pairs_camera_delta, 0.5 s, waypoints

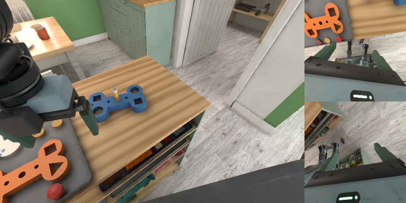R 481 -89 253, 0 66 75, 98 -17 15, 110. L -176 64 273, 0 66 75, 98 -17 15, 110. Base. Head -13 49. Camera 459, 0 -66 -75

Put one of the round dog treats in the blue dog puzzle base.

R: position x=-2 y=+0 z=-2 rotation rx=+0.0 ry=+0.2 rz=-0.1 | L: position x=-2 y=+1 z=-1 rotation rx=+0.2 ry=+0.1 rz=-0.1 | base forward=+4 left=-7 turn_left=-1.5
